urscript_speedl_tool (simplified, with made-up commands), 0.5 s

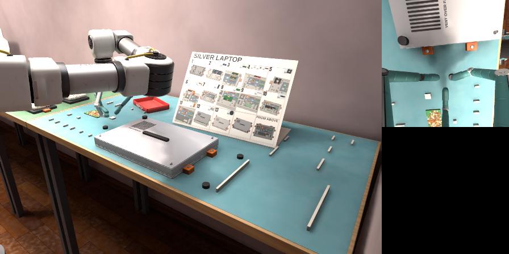R -310 384 991, 0 100 0, -95 0 -31, 30, tips 0 -21 168, 19 11 168, -19 11 168. Base. Camera 418, 0 39 92, 100 1 0

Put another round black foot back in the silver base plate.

speedl(in_tool([-0.011, 0.033, 0.064, 0.00, 0.00, -0.09]), a=5)
rq_move(211)
set_thumb([0.000, 0.000, 0.000])
set_index([0.000, 0.000, 0.000])
set_middle([0.000, 0.000, 0.000])
set_base([0.000, 0.000, 0.000])
